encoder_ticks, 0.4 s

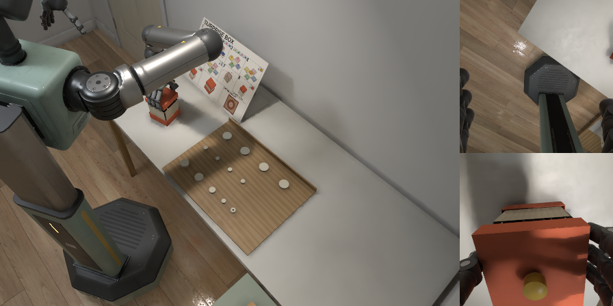R joints 94 40 -112 115 -72 -5 -1, 451 -188 125, 0 -1 -100, -97 26 0, 96, tips 0 -60 145, 23 54 147, 0 54 146, -23 54 147. L joints 131 39 -107 118 -85 32 -105, 449 183 396, 0 0 -100, 0 -100 0, 126, tips 0 76 145, 23 -74 147, 0 -74 147, -23 -74 147. Torso joints 805. Base. Camera -494 -779 1252, 55 17 -82, 31 -95 1
3122,2499,775,3354,1232,1989,2035,96,0,-60,145,23,54,147,0,54,146,-23,54,147,3538,2494,832,3386,1085,2413,855,126,0,76,145,23,-74,147,0,-74,147,-23,-74,147,805,0,0,2048

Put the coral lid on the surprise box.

3117,2527,775,3387,1253,1950,2037,81,0,-47,146,23,47,147,0,46,146,-23,47,147,3538,2494,832,3387,1085,2413,857,126,0,76,145,23,-74,147,0,-74,147,-23,-74,147,805,0,0,2048
